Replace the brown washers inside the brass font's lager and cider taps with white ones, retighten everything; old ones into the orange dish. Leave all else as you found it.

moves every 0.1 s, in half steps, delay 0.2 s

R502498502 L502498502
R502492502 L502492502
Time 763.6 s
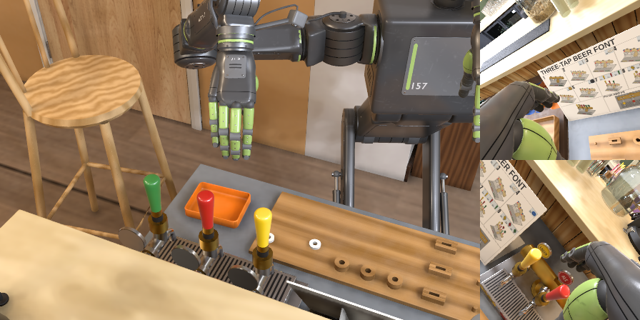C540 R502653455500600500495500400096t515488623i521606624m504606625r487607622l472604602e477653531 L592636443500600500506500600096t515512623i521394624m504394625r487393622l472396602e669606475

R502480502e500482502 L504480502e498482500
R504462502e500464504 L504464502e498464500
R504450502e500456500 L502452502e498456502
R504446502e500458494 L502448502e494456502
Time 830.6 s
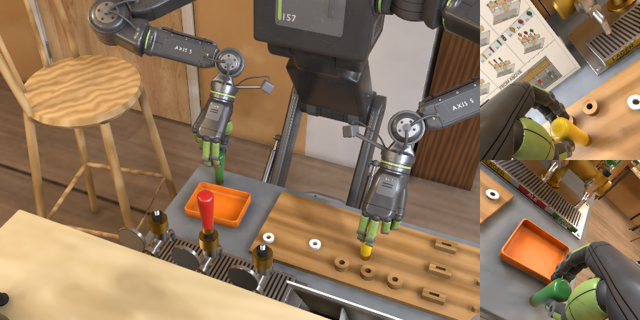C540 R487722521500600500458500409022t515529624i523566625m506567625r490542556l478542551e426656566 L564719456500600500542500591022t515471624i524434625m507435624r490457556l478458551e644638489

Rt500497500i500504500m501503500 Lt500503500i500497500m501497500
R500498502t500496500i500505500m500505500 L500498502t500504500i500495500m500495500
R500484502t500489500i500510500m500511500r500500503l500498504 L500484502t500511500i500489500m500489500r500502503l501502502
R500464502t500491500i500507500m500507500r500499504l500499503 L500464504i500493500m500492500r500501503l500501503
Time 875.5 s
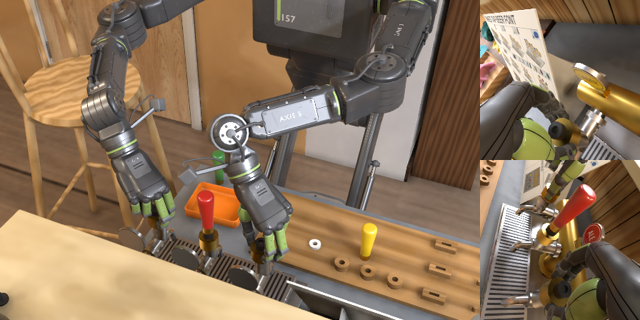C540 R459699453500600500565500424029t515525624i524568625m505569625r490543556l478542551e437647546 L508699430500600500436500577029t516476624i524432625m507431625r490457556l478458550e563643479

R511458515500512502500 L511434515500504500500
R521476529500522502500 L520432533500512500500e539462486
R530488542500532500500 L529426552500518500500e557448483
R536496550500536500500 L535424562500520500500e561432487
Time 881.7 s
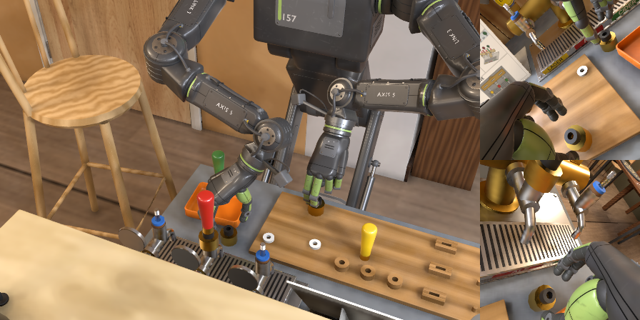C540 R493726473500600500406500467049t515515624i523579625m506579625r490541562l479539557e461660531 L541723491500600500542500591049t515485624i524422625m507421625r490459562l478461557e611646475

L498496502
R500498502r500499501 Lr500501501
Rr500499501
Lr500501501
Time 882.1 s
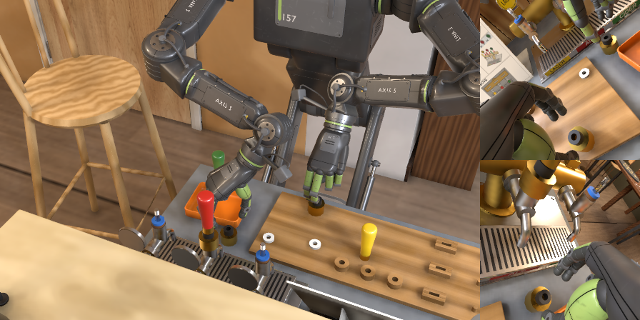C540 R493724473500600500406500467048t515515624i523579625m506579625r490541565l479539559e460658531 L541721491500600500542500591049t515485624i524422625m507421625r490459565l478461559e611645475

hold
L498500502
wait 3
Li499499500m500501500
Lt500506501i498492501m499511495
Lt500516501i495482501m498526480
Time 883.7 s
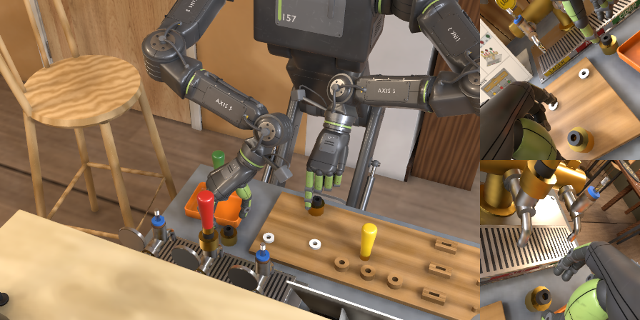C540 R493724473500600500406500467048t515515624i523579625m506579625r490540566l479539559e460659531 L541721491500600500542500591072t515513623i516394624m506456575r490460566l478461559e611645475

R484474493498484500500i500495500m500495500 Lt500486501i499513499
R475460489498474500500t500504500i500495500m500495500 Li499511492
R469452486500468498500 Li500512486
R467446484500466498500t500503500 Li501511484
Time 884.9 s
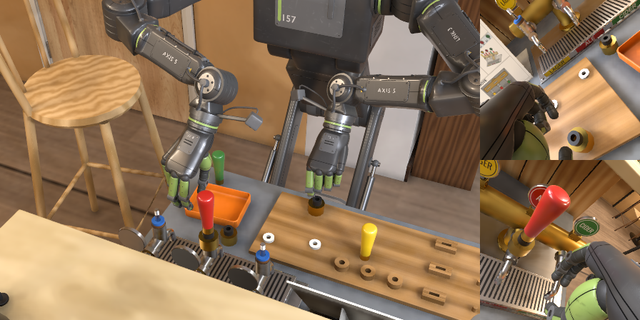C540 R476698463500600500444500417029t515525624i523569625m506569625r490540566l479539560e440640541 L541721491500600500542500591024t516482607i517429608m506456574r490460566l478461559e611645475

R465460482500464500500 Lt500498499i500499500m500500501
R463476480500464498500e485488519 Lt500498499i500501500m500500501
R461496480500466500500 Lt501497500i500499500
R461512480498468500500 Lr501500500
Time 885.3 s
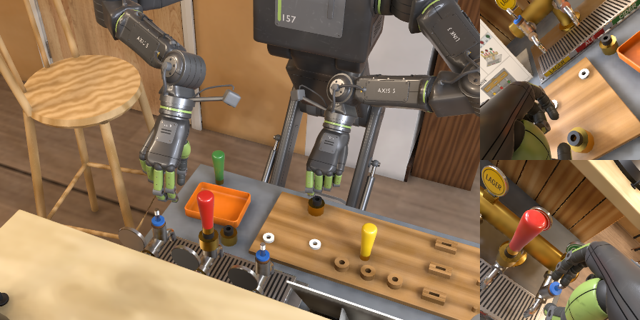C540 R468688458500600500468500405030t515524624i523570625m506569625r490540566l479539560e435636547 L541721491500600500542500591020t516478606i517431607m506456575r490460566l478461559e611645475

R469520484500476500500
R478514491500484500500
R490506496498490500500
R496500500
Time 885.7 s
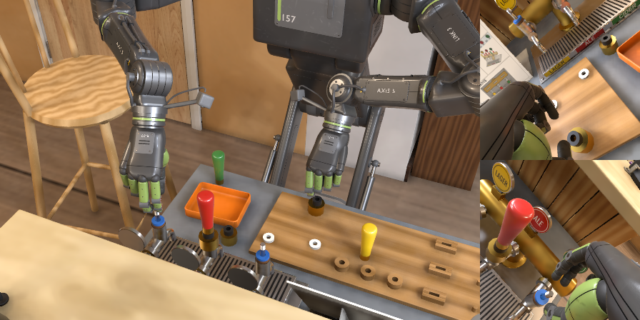C540 R460691454500600501489501401030t515524624i523570625m506569625r490540566l479539560e433637549 L541721491500600500542500591018t517476607i517430607m506456575r490460566l478461559e611645475

hold
hold
hold
hold
hold
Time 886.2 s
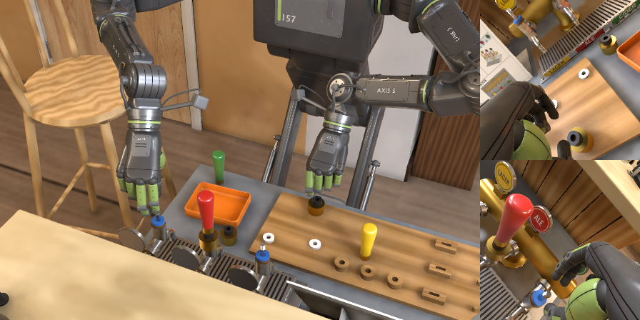C540 R459692453500600500492500400030t515524624i523570625m506569625r490540566l479539560e433638550 L541721491500600500542500591018t517476607i517430607m506456575r490460566l478461559e611645475

R504498502 L502498500
hold
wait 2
R502512502
R502526502
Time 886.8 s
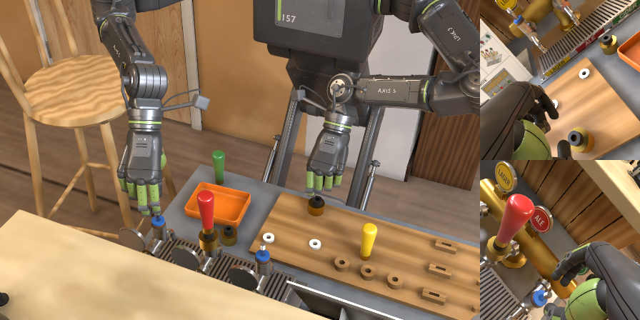C540 R460692453500600500492500400030t515524624i523570625m506569625r490540566l479539560e433638550 L541721491500600500542500591018t517476607i517430607m506456575r490460566l478461559e611645475

R502538502
R500542502
R500536502
R502526502t500506500i500495500m500495500
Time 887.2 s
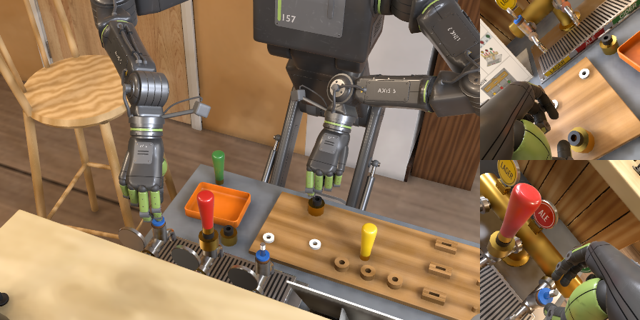C540 R460697453500600500492500400030t515524624i523570625m506569625r490540566l479539560e433641549 L541721491500600500542500591018t517476607i517430607m506456575r490460566l478461559e611645475

R502514502t500502500i500499500m500500501
Rt500506499i500497500m500498500r500500498l500500499
Rt500504500i500495500m500495500r499500500l501500500
R500496502i500495500m500495500
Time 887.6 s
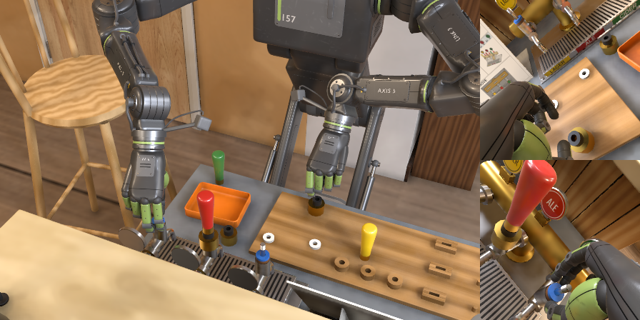C540 R460704453500600500492500400024t515527624i523567625m506567625r490540566l479539560e434644549 L541721491500600500542500591018t517476607i517430607m506456575r490460566l478461559e611645475

Rt500499501i500495500m500495500r500500501l500500501
Rt500502499i500499499m500499499
Rt501507498i500498499m500498499r500500498l500500498
Rt501509498r500500497 L500496502
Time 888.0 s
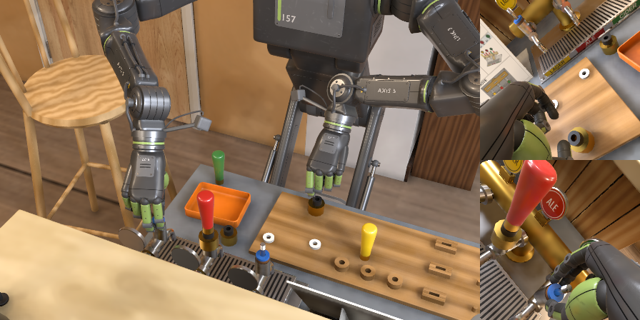C540 R460704453500600500492500400020t515529625i524563626m506564626r490540566l479539560e434644549 L541721491500600500542500591018t517476607i517430607m506456575r490460566l478461559e611645475

Ri500497500m500497499r500500497l501500497 L490486498500502500500
R502496502t500506499r500500497l501501497 L476470491500506500500
R502484502i499496499r500500497 L459448482500512500500e482454495
R500472502r500500497l500500498e500492498 L443428475500518500500e478438495
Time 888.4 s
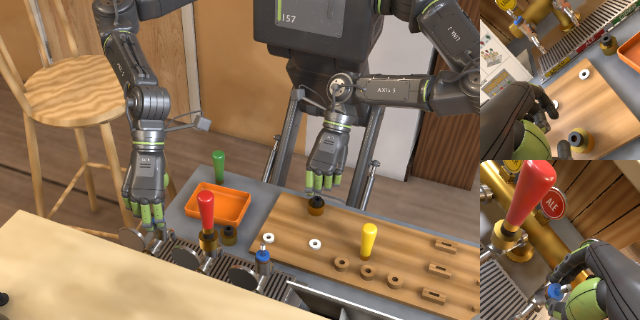C540 R460704453500600500492500400018t516531624i524563625m506564626r490540563l479539557e434644549 L540720491500600500543500591018t517476607i517430607m506456575r490460566l478461559e611644474

R500462502r500500497l500500498e500478498 L435418471500520500500e478434499
R502460504 L433416473500520500500e478440501
R502448506 L433412471500520502500e476442505
R499448514t500505499i500498500r500501499l500501499 L431416471500520502500
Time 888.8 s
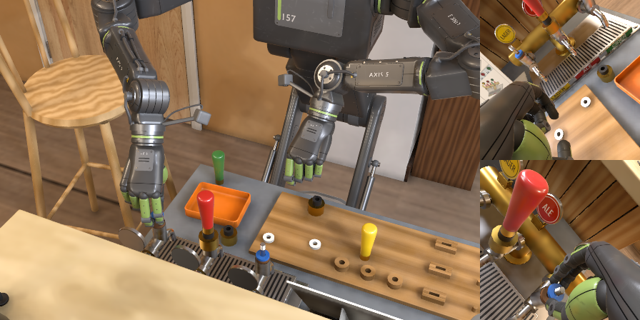C540 R460699453500600500492500400018t515530624i524563625m506564625r490540560l479540554e433642549 L529706485500600500553500585018t517476607i517430607m506456575r490460566l478461559e607632473

R494452536t500504499r500502500 L427422468500520500500
R491468558502500500500l500501500 L422434466500522500500
R489508568i499498499 L410450461500522502500
R489548568t500506499 L404466457498522502500e436494503
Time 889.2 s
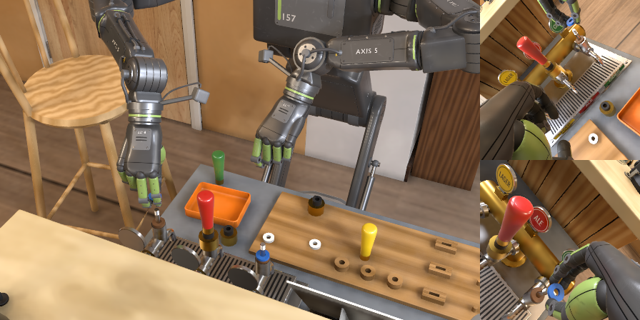C540 R459689457500600500492500400018t515530624i524563626m506564625r490541558l478541553e431636553 L514688478500600501565499576018t517476607i517430607m506456575r490460566l478461559e601621474

R489572566t501508498i499496499m500496499 L402484455498520500500e426504504
R489576564r500500499 L400494453500520502500e418512508
R491572560m500495499l500500499 L402500455500520502500e417526510
R495560552 L404502455498520502500e411532516
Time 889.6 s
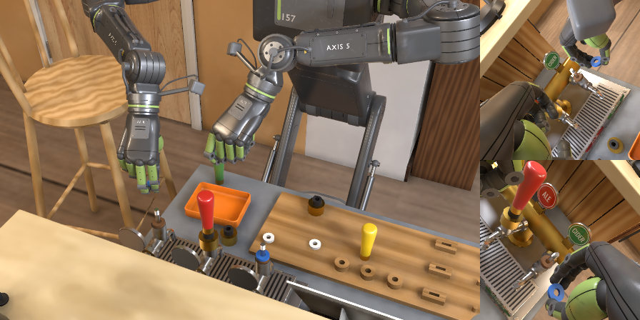C540 R456696471500600500492500400018t515531624i523563625m506564625r490542559l478541553e424640564 L493680468501600500577499564018t517476607i517430607m506456575r490460566l478461559e587618475

R498542538t500507498 L406510455498520502500
R499526524 L412520458498520502500
R501510510 L435546469498520502500
L459570480498518500500
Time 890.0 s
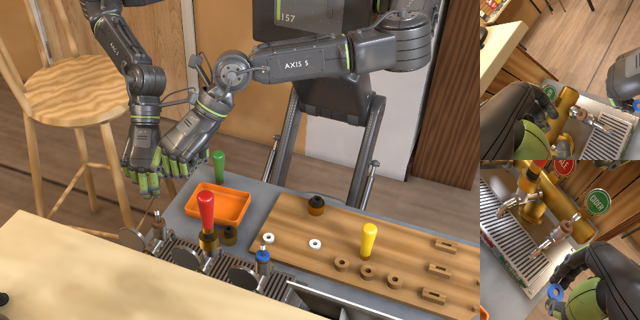C540 R454709481500600500492500400017t516531624i524563626m506563626r490542558l478541552e421645573 L473680459500600501585500553018t517476607i517430607m506456575r490460566l478461559e568624478

R504496500e502500496 L481566487498514500500e461566520
Re500496498 L492544496500508502500
L500522498
hold
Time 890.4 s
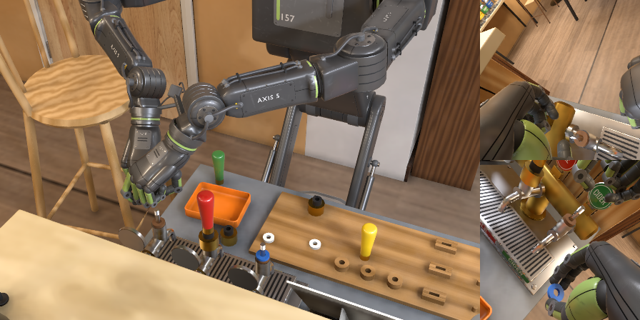C540 R454712483500600500492500400017t516530624i524563626m506563626r490542558l478541552e421646574 L459692452500600501592499539018t517476607i517430607m506456575r490460566l478461559e554638484

L504498502498500500500
hold
hold
hold
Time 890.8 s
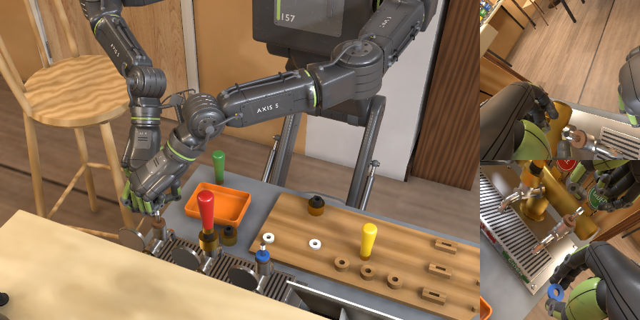C540 R454712483500600500492500400017t516530624i524563626m506563626r490542558l478541552e420646574 L459695452500600500593500538018t517476607i517430607m506456575r490460566l478461559e554640484

hold
R504498500 L506496502
hold
hold
R502498500
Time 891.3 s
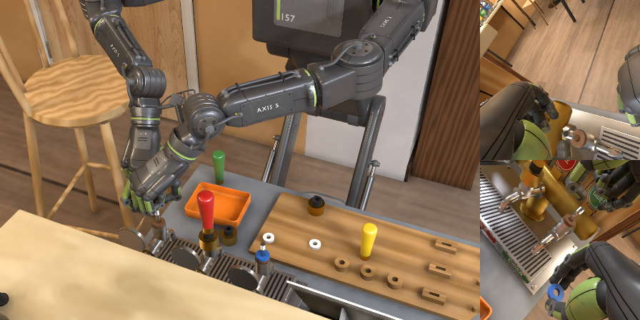C540 R454712483500600500492500400017t516530624i524563626m506563626r490542558l478541552e421646574 L459695452500600500593500538018t517476607i517430607m506456575r490460566l478461559e554640484

hold
L504504502
L506518502
L506534502
L506544502
L504544502
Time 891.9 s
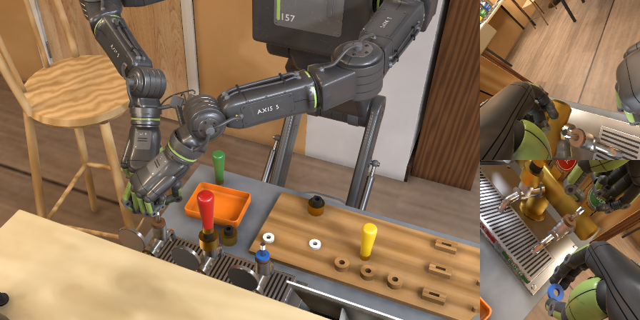C540 R454712483500600500492500400017t516530624i524563626m506563626r490542558l478541552e421646574 L459696452500600500593500538018t517476607i517430607m506456575r490460566l478461559e554641484

L504536502
L502524502t500490500i501510501
Lt500498499i500502499m500500499
L504500502t500499500i500503500
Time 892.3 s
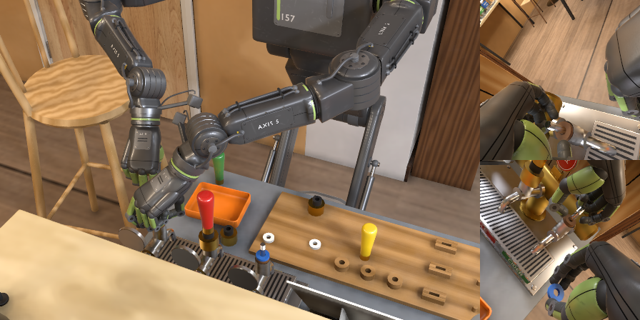C540 R454712483500600500492500400017t516530624i524563626m506563626r490542558l478541552e421646574 L460707452500600500592500538018t517476607i517430607m506456575r490460566l478461559e553647485

Lt500501499i500502499
Lt500498499i501505499m500500498r500500498l501500498
Lm500500497r500500497
Li501505498m500500497l501500497
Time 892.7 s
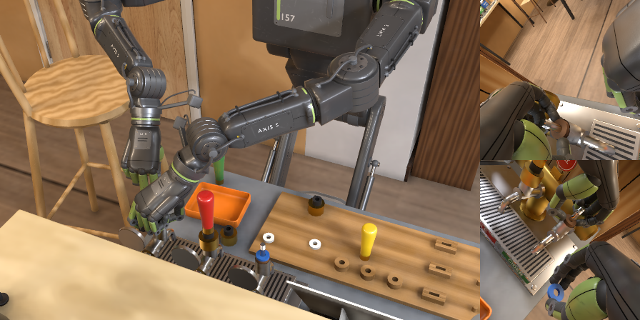C540 R454712483500600500492500400017t516530624i524563626m506563626r490542558l478541552e421646574 L460709452500600500592500538013t517473607i517434608m506456574r490460566l478461559e553648485

Lm500500497r500500497
Lt500498499m500500497r500500497l500500498
Lm500500497r500500497l500500498
L504490502m500500497r500500497l500500498
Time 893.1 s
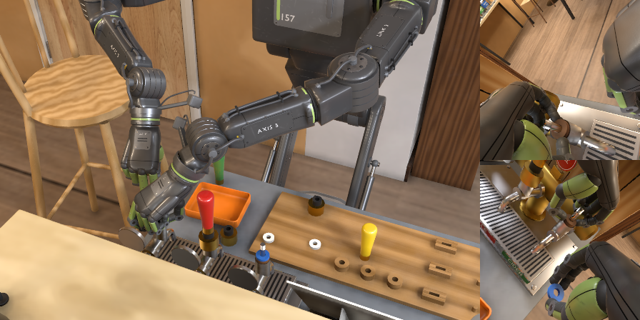C540 R454712483500600500492500400017t516530624i524563626m506563626r490542558l478541552e421646574 L459709452500600500592500538012t517472606i518435608m506456570r491460563l479461556e553648485

L504478502
L504466502m500500497r499499498l500499498
L504458502t500497499i500505499m500499498
L504454502
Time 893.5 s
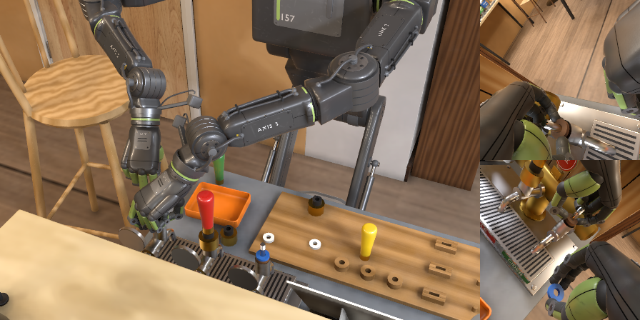C540 R454712483500600500492500400017t516530624i524563626m506563626r490542558l478541552e421646574 L460707452500600500592500538011t517472606i518436607m506456567r491460559l479461554e553647485

L504450502r500498499l500499499
L513456511500504500500e511472489
L534470532500508500500e543474474
L558486551500514500500e570480463
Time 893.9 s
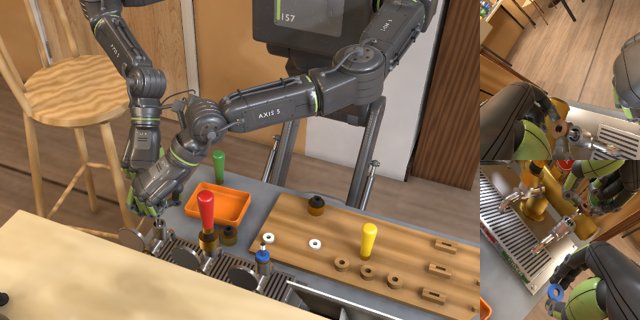C540 R454712483500600500492500400017t516530624i524563626m506563626r490542558l478541552e421646574 L460698452500600500592500538010t517471606i518436608m506455565r490459558l478459552e555642484

L573496564502518500500
L575516572502520500500
L562534575500522500500
L546556574502522498500
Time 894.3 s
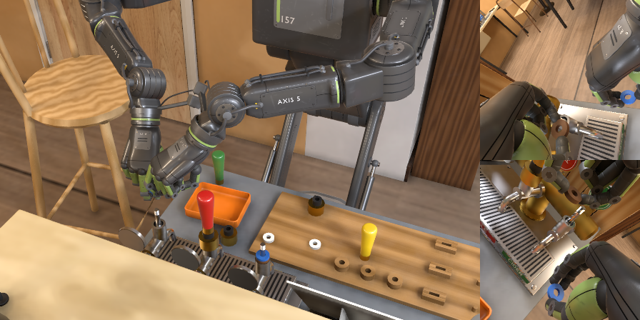C540 R454712483500600500492500400017t516530624i524563626m506563626r490542558l478541552e420647574 L470694462500600500596500529010t517471606i518436608m506455565r490458557l478459552e569637477

L531572568502520498500
L521582561502520500500e508542502
L517586559502520500500e500544506
L515582557500520500500e498544508
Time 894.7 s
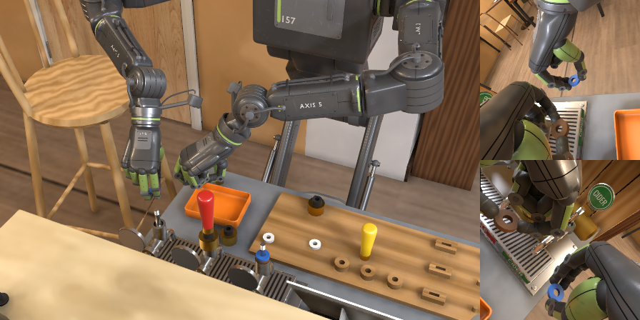C540 R454712483500600500492500400017t516530624i524563626m506563626r490542558l478541552e420647574 L480705477500600500599500514010t517471606i518436608m506455565r490458557l478459552e578643474

L515578553500518500500
L512558543500514502500
L509538528500508500500
L507522516500504500500
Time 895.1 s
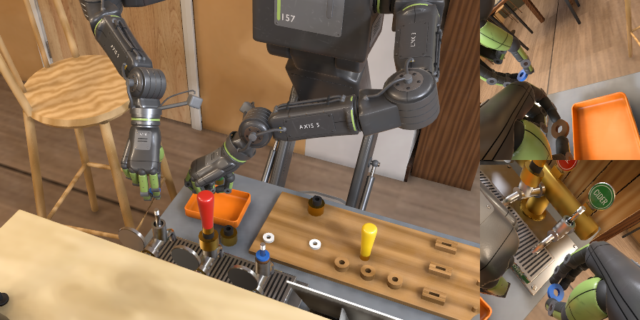C540 R454712483500600500492500400017t516530624i524563626m506563626r490542558l478541552e421646574 L483724489500600500600500499010t517471606i518436608m506455565r490458557l478459552e578652476

L504508506
hold
hold
hold
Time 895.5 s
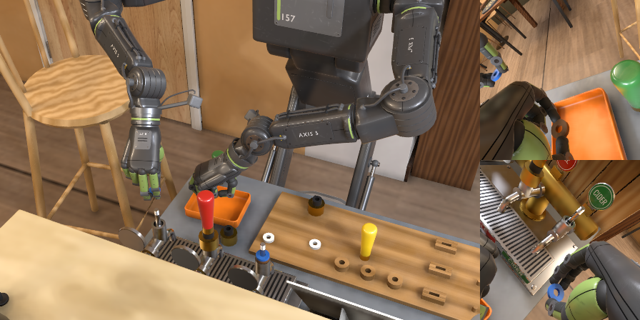C540 R454712483500600500492500400017t516530624i524563626m506563626r490542558l478541552e421646574 L484730494500600500600500495010t517471606i518436608m506455565r490458557l478459552e578657477

hold
Rt499507498m500495498r499501499 L502510502
L502526502500502500500
L502538502
L500538502
L502534502
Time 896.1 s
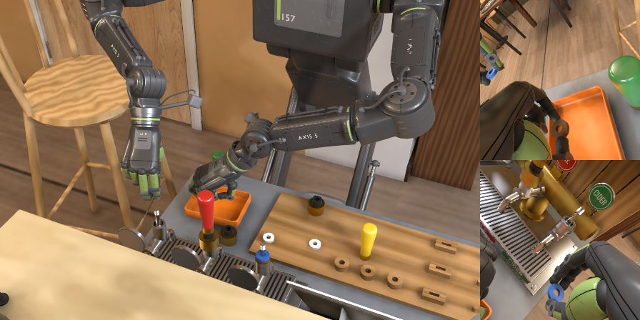C540 R454712483500600500492500400017t515530624i524562626m506563626r490542557l478541552e421646574 L483733494500600500600500494010t517471606i518436608m506455565r490458557l478459552e577658478

L502526502t501499499i501504498
L502514502t500499500i500501500
Lt500501500i500499500
Lt499504501i500497500
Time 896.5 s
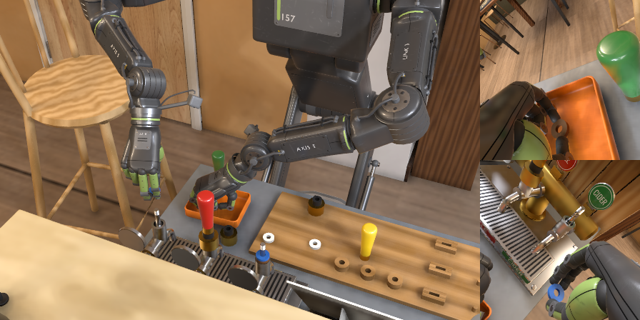C540 R454712483500600500492500400017t514530624i524562626m506563626r489543557l478541552e421646574 L483740494501600501600499494010t517471606i518436608m506455565r490458557l478459552e576663480

L504494500t499505501i499497499
L504480500t499503500e500484494
L504464500t500500499i500498500m500501504r500501502l500501502e504474490
L510448495500494500500m500500506r500501504l500501504e517470487
